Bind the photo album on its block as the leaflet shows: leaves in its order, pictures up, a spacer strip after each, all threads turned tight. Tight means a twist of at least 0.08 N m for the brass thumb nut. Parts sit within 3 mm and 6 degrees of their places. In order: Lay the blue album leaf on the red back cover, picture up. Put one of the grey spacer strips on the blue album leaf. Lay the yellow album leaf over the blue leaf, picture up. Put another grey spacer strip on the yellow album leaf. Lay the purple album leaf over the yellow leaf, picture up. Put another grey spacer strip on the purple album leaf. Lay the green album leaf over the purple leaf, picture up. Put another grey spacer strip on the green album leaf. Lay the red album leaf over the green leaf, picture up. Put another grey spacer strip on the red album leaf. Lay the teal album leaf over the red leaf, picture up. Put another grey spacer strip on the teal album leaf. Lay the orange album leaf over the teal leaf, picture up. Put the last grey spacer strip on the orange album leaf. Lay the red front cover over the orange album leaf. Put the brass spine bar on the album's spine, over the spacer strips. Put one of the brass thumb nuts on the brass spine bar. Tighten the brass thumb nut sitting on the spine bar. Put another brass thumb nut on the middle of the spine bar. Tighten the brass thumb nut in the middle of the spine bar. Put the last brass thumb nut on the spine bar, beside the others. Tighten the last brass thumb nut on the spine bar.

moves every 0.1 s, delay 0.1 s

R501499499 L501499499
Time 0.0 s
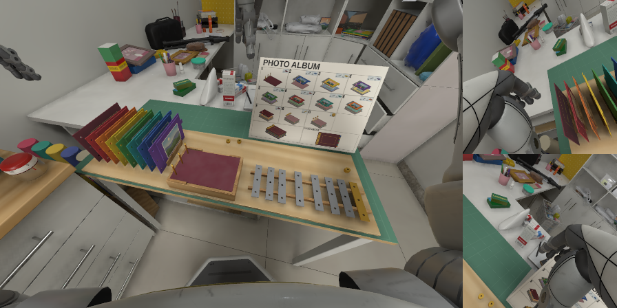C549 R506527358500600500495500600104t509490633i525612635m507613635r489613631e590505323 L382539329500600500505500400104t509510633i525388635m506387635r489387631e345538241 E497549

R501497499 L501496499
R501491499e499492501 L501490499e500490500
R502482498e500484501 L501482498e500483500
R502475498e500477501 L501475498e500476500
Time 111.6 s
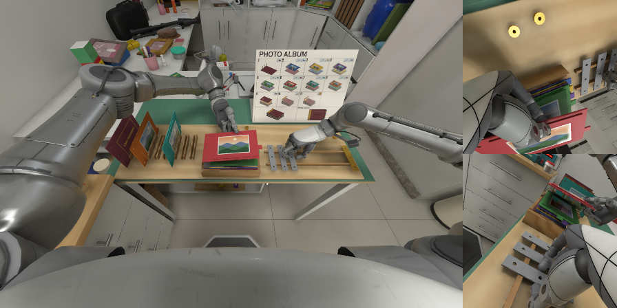C555 R560631336487598488401487502011t517532623i518571624m507547580r489544571e644567278 L503607348537498407497400501000t517457634i518442635m507452568r489453560e423558335 E500555

L499500499
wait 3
Rt501504500i501496500 L499501498
Rt500503499i500497499 L499504498499500500500
Rt501510497i502490496m500500498r500500498 L499508498
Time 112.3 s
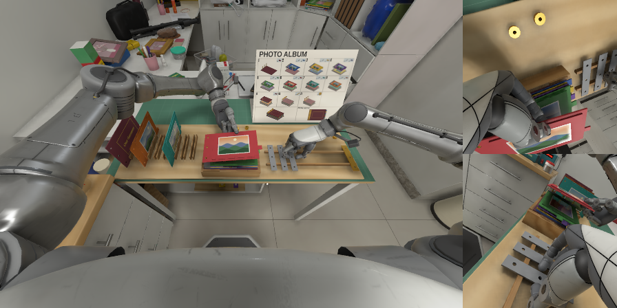C555 R560631336487598488401487502010t517532623i518570624m507547580r489544571e644567278 L503608349537498407497400500000t517457634i518442635m507452568r489453560e424558335 E500555

Rt500502500i500497500m500501500r500500501 L500510498
Rt500504499i501495498m500500499r500500499 L499510499
Rt501509497i502490496m500500497r500500498 L499507499
R499500499t501510497i502490495 L499504499
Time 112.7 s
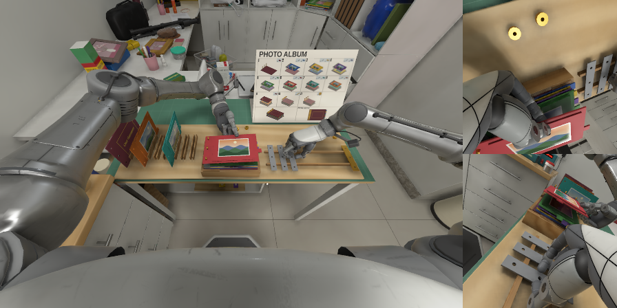C555 R560631336487598488401487502005t517535622i518567624m507547579r489543571e644567278 L503612348537498407497400501000t517457634i518442635m507452568r489453560e425561335 E500555

Rt501511497i502489495m500500497r500500497
Rt501511497m500500497r500500497
Rt501511497m500500497r500500497
R499499499t501509497i501490495m500500497r500500497 Lt505477490i503521490
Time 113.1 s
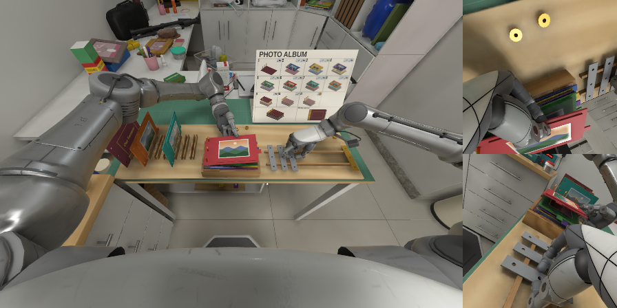C555 R560631336487598488401487502005t517536622i519567624m507547575r489544567e645567278 L503613349537498407497400501000t517457634i519442635m507452568r489453560e425562335 E500555

R499494499t501509498i501490496m500500497r500501497 Lt502492497i501507497
R499488499t501508497i501491496m500500497r500501497 L499499499t500501500i500499500
R499478499t501508497m500500497r500501497
R498469499t500506498i501492496m500501497 L498499499i500499500
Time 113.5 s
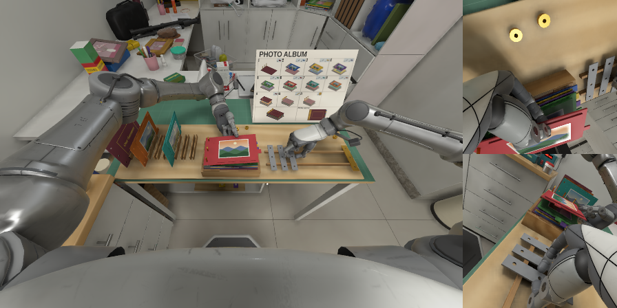C555 R560629336487598488401487502005t517536622i518567624m507547571r489544563e645566278 L503613349537498407497400501000t517459634i519442635m507452568r489453560e425562335 E500555

R494458499r500501498 L496499502t500499499i500498500e505497501
R488451499t500506499m500501498 L495498505t500501499i499496500e505499500
R473452499500500500500t500506498m500501499r500502499 L493497510t499505499i498493500m500501503r500501503e508502500
R458458499t500506498 L491497513t499505500i498494500m500501505r500503506
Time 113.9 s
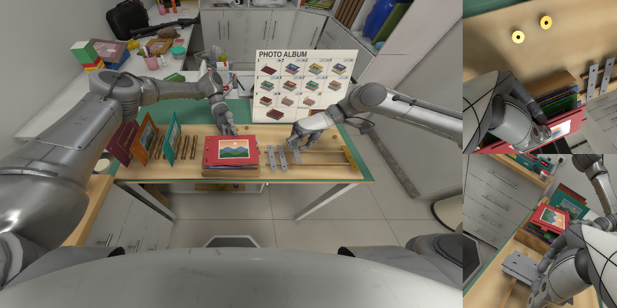C555 R558613336487598488401487502005t517536622i518567624m507548568r489545561e645559278 L502613350537498407497400501000t517459634i518438635m507452568r489453560e425561335 E500555

R444472498t500505498i501493497 L491496512501500500500m500503506r500503507
R437486497501500501500e474510542 L493495509501499501500t500501501m500501507r500502507
R433495497501500501500 L495495505i500501500m500500505r500501505
R432498497 Li500502500m500499505
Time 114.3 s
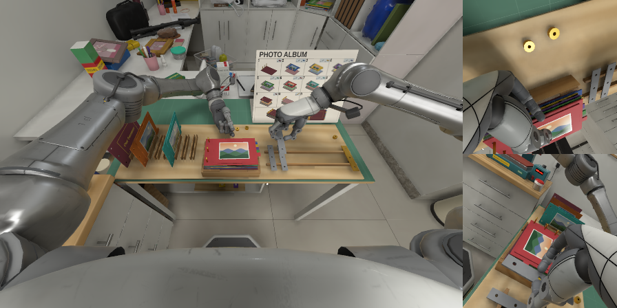C555 R537601335487599488401488502006t517536622i518567624m507549568r489547560e638558291 L499612355538499407498400501005t516464634i517432635m507454574r489456568e427561335 E500555

R431499497501500501500t500506498i501492496 L499499499m500499504r500500502
R431499498
R432500498502500501500
R433501497t500507498
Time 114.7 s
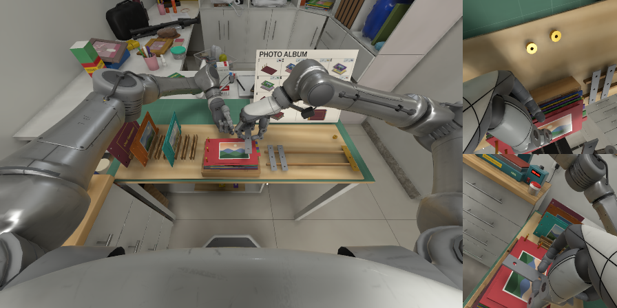C555 R510601335488599489401488501006t517536622i518567624m507549568r489547560e622565310 L499611356538499408498400501004t516464634i517434635m507453580r489457571e428561335 E500555

R440502497t501507498i502491496
R449503498t501507498
R461506498t501507498
R472510498
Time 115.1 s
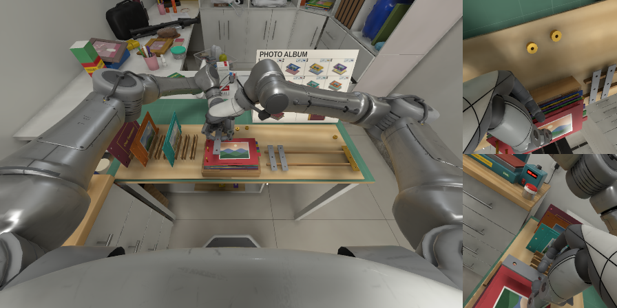C555 R486601334488599489401488501006t517536622i519567624m507549568r489547560e602570324 L499611356538499408498400501004t516464634i517434635m507453580r489457571e428561335 E500555

R484510499
R492509499
R498505500
R499502499501500500500
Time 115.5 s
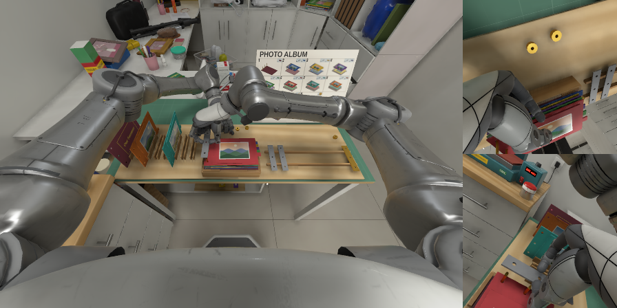C555 R477605334487599490401487501006t517536622i519567624m507549568r489547560e594573326 L499611356538499408498400501004t516464634i517434635m507453580r489457571e428561335 E500555

R500500499
hold
hold
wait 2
R501500499 L501499498
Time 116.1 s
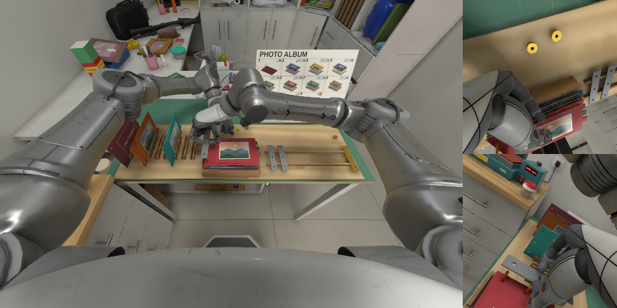C555 R477606334487599491401487501006t517536622i519567624m507549568r489547560e594574326 L499611356538499408498400501004t516464634i517434635m507453580r489457571e428561335 E500555

hold
hold
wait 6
R500502498500500501500
R501504498500499502500
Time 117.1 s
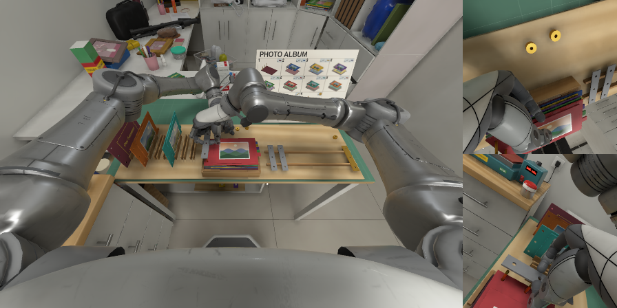C555 R478606334487599491401487501006t517536622i519567624m507549568r489547560e594574326 L499611355538499408498400501004t516464634i517434635m507453580r489457571e428561335 E500555

R502506498
R501507498500498502500
R501507498
R500507499
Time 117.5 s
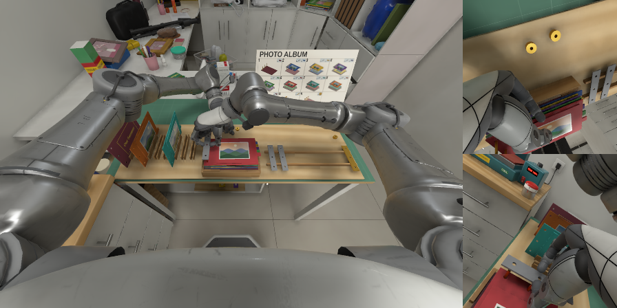C555 R478608334485598490401485500006t517536622i519567624m507549568r489547560e595576325 L499611355538499408498400501004t516464634i517434635m507453580r489457571e428561335 E500555

R500505499
R500504499
hold
hold
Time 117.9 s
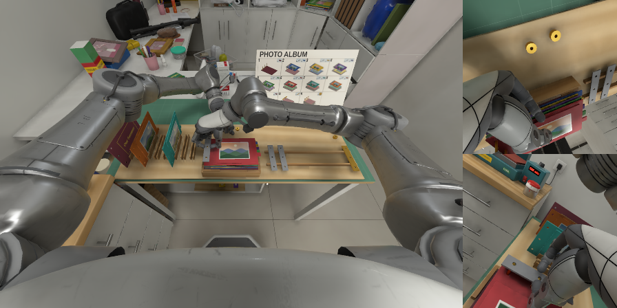C555 R478611334484598490401484499006t517536622i519567624m507549568r489547560e596578324 L499611355538499408498400501004t516464634i517434635m507453580r489457571e428561335 E500555

hold
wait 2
R499501499
R499504499
R500507498499499501500
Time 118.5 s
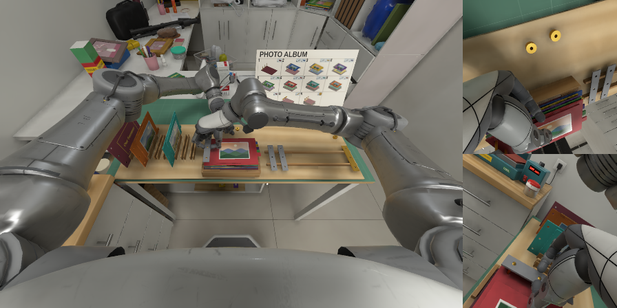C555 R478612334484598490401484499006t517536622i519567624m507549568r489547560e596578324 L499611355538499408498400501004t516464634i517434635m507453580r489457571e428561335 E500555

R500509498
R500508499500500500500
R500506499
R500503499
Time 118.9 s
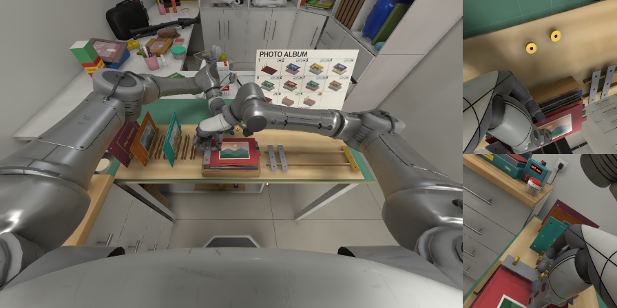C555 R478615334484598489401484499006t517536622i519567624m507549568r489547560e596580323 L499611355538499408498400501004t516464634i517434635m507453580r489457571e428561335 E500555

hold
hold
Rt501505499i501494497
Rt500502500i500498499
Rt500499500i500501500
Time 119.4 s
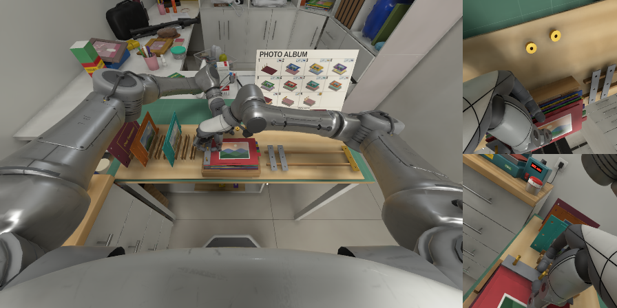C555 R478616334484598489401484499006t517536622i519567624m507549568r489547560e596581323 L499611355538499408498400501004t516464634i517434635m507453580r489457571e428561335 E500555

hold
Rt500498500i500501500
Ri500502500
Rt500497500i500502500m500499504r500498504
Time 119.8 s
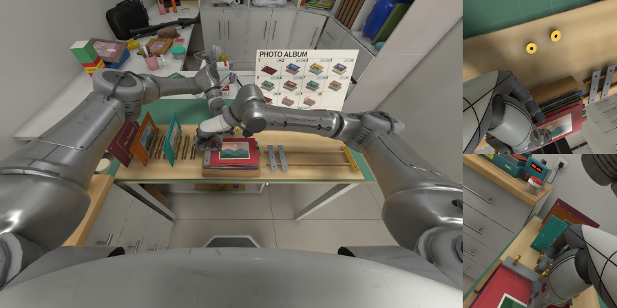C555 R478616334484598489401484499007t517535622i519568624m507549568r489547560e596581323 L499611355538499408498400501004t516464634i517434635m507453580r489457571e428561335 E500555

hold
Rm500499504
Rt500498500
hold
R500499499
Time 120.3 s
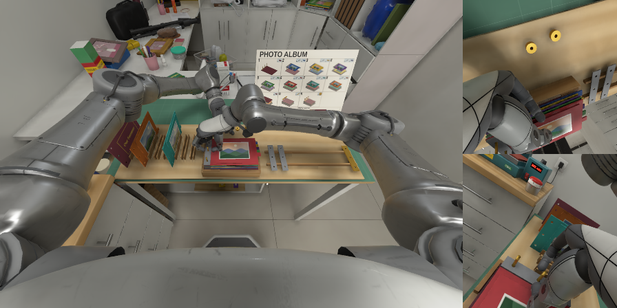C555 R478616334484598489401484499010t517532622i519570624m507547572r489545564e596581323 L499611355538499408498400501004t516464634i517434635m507453580r489457571e428561335 E500555

R500498499
R500493499
R500487499i499500500m500500502r500500502 L499498499501500500500
R500476499m500500505r500499504 L498491501503497503500
R505467498m500500506r500499505 L496482503506494506500
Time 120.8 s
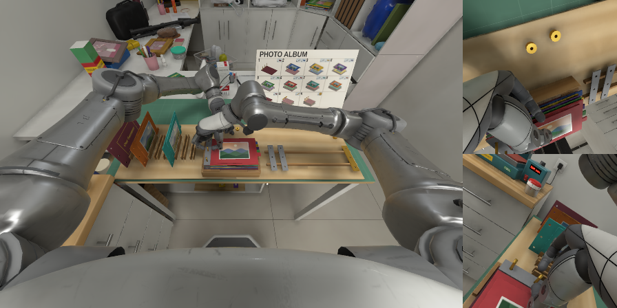C555 R478612334484598489401484499011t517531622i518570624m507547573r489545565e596579323 L499611356538500408498400500004t516464634i517434635m507453580r489457571e428561335 E500555

R523466499m500500505r500499505 L493471505510490510500
R544474500499501499500 L491462507513487513500
R558487501499501498500m500500502 L490455509516484516500e472439491
R564499501499501498500 L488452510518482518500e476433487
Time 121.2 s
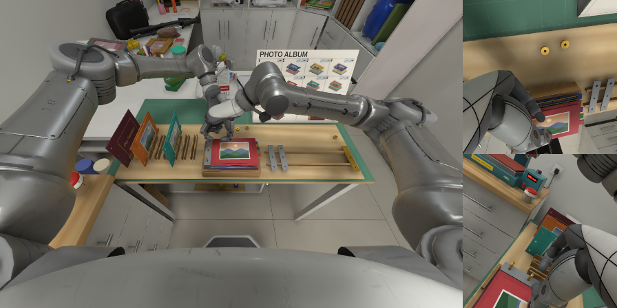C556 R490601334484598490401484500011t517531622i518570624m507547579r489544571e604571322 L497600359551519416515402486004t516464634i517434635m507453580r489457571e419547334 E500555

R565508501499501498500 L484455507519481519500
R565513501 L479462504519481519500
R563517501498501499500 L474472500518482519500
R562519502e538491459 L469481497518482519500
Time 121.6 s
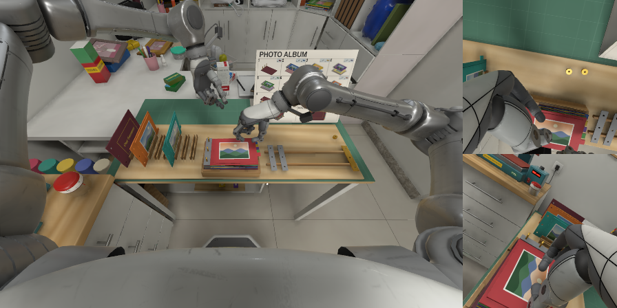C555 R516604335486598489401486501011t517531622i518570624m507547580r489544571e625567307 L490584363561554442546416470004t516464634i517434635m507453580r489457571e408520328 E500555

R562522502 L465490494518482519500
R560525501 L461496491518481520500
R551527501500500498500 L459501489518481520500e498460476
R540527501 L459503489519481520500
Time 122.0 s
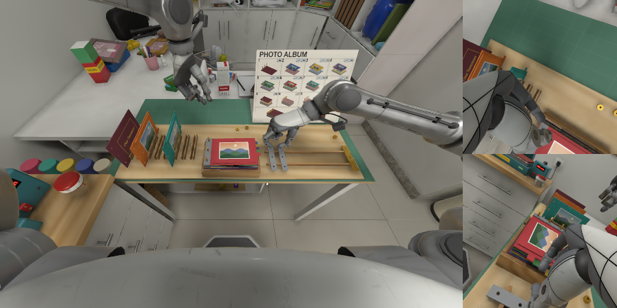C555 R541613336485598488401486502011t517531622i518570624m507547580r489544571e639564290 L475582362554580475574441467004t516464634i517434635m507453580r489457571e401501317 E500555

R527526500 L459504489518482520500
R516522500 L459505489518481521500
R506515500 L459507488518481521500
R502508500 L460508489517481520500e520490501
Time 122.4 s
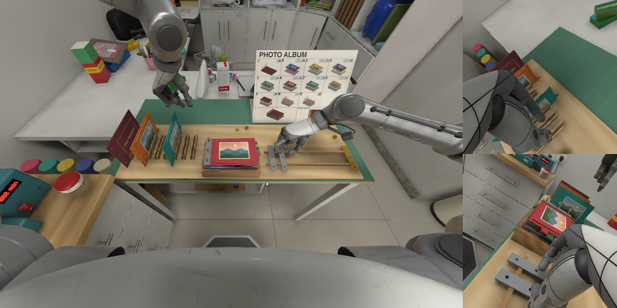C555 R551623336486598488401486502011t517531622i518570624m507547580r489544571e643565283 L458585359532594511593471478004t516464634i517434635m507453580r489457571e403487308 E500555

R500504499 L464512490515483518500e517503510
L470516492513486516500e514514518
L480521494509490512500e514517521
L488522496505494507500
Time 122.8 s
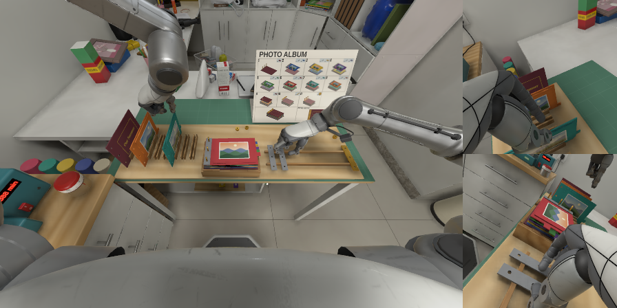C555 R551625336487598488401487502011t517531622i518570624m507547580r489544571e642566283 L443589357506594535600495496004t516464634i517434635m507453580r489457571e408485310 E500555

L495517498502497504500
L497510498
hold
hold
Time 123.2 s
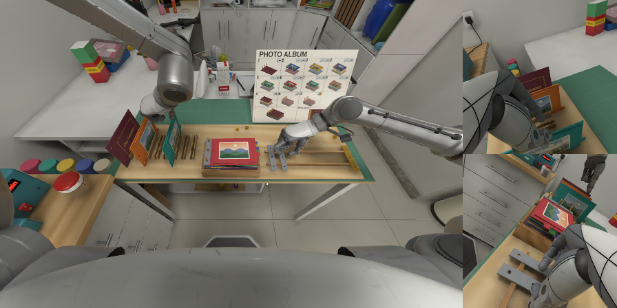C555 R551625336487598488401487502011t517531622i518570624m507547580r489544571e642566283 L441596356500593538600500500004t516464634i517434635m507453580r489457571e412490315 E500555

hold
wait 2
R498499499 L499500500
hold
hold
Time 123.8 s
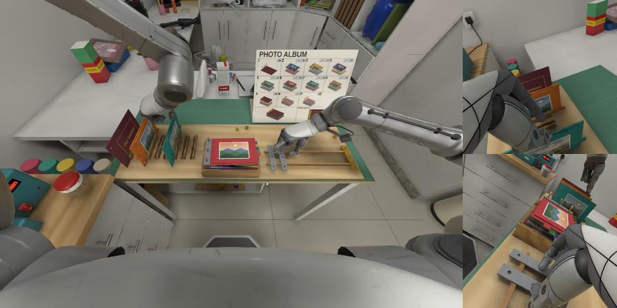C555 R551625336487598488401487502011t517531622i518570624m507547580r489544571e642566283 L441596357500593537600500500004t516464634i517434635m507453580r489457571e412490315 E500555

hold
R500503499 L500503498500500501500
R500507499 L501508498500500502500
R499511499 L502512498500500502500
R499512499 L503513498500500502500
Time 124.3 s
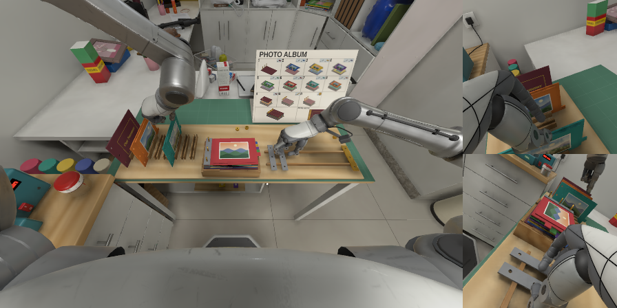C555 R551626336487598488401487502011t517531622i518570624m507547580r489544571e642567283 L441597356499593537600501500004t516464634i517434635m507453580r489457571e414491317 E500555

R499509499 L501513498
R499506499500500500500 L500512498
L499510498
L499507499
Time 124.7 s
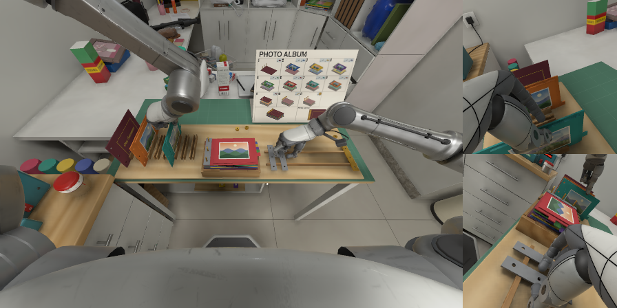C555 R551631336487598488401487502011t517531622i518570624m507547580r489544571e642570283 L442603356497593537600503500004t516464634i517434635m507453580r489457571e417495320 E500555

L499503499
hold
hold
hold
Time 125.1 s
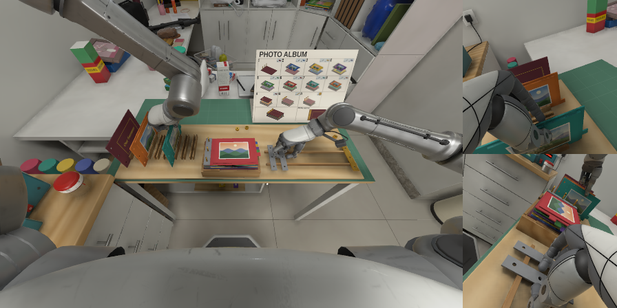C555 R551631336487598488401487502011t517531622i518570624m507547580r489544571e642570283 L442605356497593537600503500004t516464634i517434635m507453580r489457571e417496321 E500555

Rt500501501i500498500 Lt500498500i500501500
Rt501504501i501495500 Lt501495500i500504500
Lt501495500
Rt500503499i500496499 Lt501495500i501504500
Rt501505498i501494497m500500498r500500498 Lt501495500i501505500
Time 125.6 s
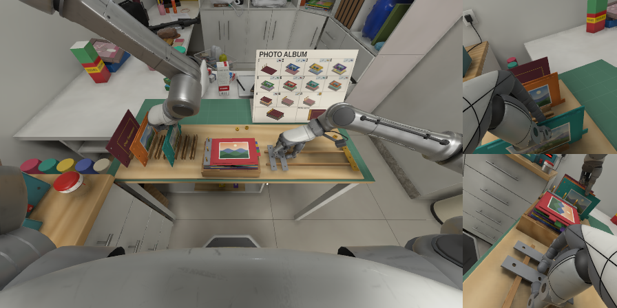C555 R551631336487598488401487502006t517534623i519567624m507547580r489544571e642570283 L442605356497593537600503500000t517460634i517438635m507453580r489457571e417496321 E500555

Rt501506498i501494497m500500496r500500497 Lt501495500
Rt500506499i501494498r500500497 Lt500499499i500501499
Rt500506499m500500497r500500497 Lt501488495i502511495m500500498r500500498
Rt500505499m500500497r500500497 Lt503477490i504522490m500500496r500500497
